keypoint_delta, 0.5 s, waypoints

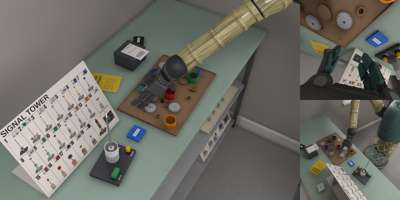R -44 1000 930, -60 80 9, -16 -1 -99, 61. Base. Camera 1122, 0 74 68, 100 0 0

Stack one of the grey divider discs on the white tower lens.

R511526658484500475514501473
